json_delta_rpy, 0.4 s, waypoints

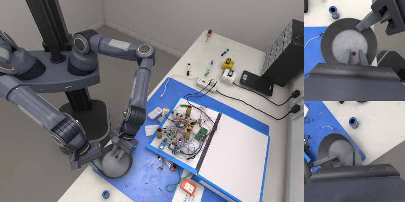R 662 207 33, 35 33 -87, 17 -94 -29, 4. L 622 283 21, 32 -41 -85, -79 -62 1, 26. Camera 889 298 749, -58 23 -78, 23 97 11

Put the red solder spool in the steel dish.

{"right": {"position": {"x": 0.4, "y": -1.0, "z": -2.0}, "rotation": {"roll": -0.2, "pitch": 0.0, "yaw": -0.1}, "grip": 0.00}, "left": {"position": {"x": -1.0, "y": 9.1, "z": 32.1}, "rotation": {"roll": 0.0, "pitch": -0.3, "yaw": 0.8}}}
